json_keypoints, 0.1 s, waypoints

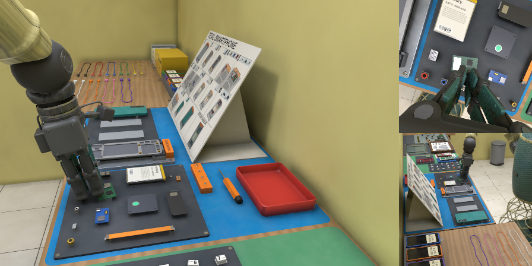R 557 -104 31, 18 0 -98, -1 -100 -1, 9. Camera 603 -649 359, 28 88 -39, 96 -29 2
{"arm": {"points": [535.0, -104.7, 148.5, 557.2, -89.6, 30.6, 557.0, -118.7, 30.4]}}

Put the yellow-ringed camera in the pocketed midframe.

{"arm": {"points": [538.8, -94.5, 168.6, 560.2, -81.3, 50.5, 559.8, -107.9, 50.5]}}
